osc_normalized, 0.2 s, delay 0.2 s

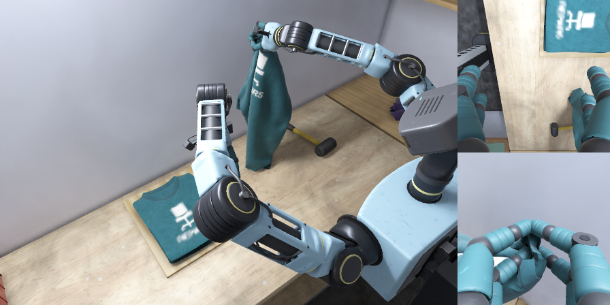R 760 -82 1494, 93 -1 -38, 33 -49 81, 0, tips 19 -7 128, 19 3 127, -19 9 130, -19 -9 130. L 469 269 1349, -1 0 -100, 100 -1 -1, 112, tips 19 66 131, 19 -66 131, -19 -66 131, -19 66 131. Base. Camera -115 589 2049, 61 -37 -71, -56 -83 -5

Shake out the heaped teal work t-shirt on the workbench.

[0.001, -0.008, -0.153, -0.032, 0.010, 0.011, 1.00, 0.000, 0.000, 0.000, 0.000, 0.000, 0.000, 0.000, 0.000, 0.000, 0.000, 0.000, 0.000, -0.002, -0.007, -0.030, 0.000, 0.000, 0.000, -1.00, 0.000, 0.000, 0.000, 0.000, 0.000, 0.000, 0.000, 0.000, 0.000, 0.000, 0.000, 0.000, 0.000, 0.000, 0.000]
